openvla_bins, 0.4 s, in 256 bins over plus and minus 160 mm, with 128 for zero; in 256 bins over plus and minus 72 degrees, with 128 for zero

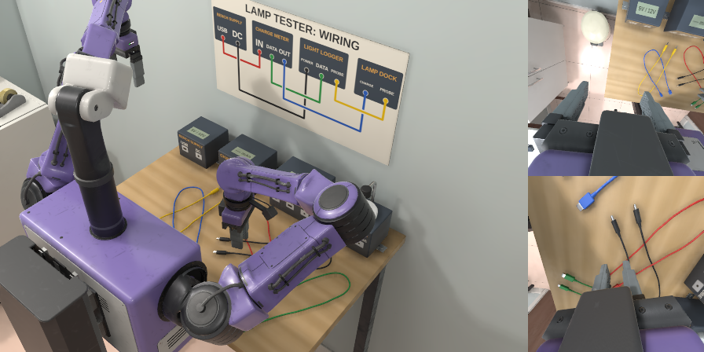R -60 157 1375, 0 77 64, 34 -60 72, 25. L -368 -270 1467, 0 76 65, 78 41 -48, 94. Base. Camera 1104, 0 -76 -65

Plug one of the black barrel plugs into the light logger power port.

96 126 149 128 114 115 68 128 128 128 128 128 128 255 128 128 128
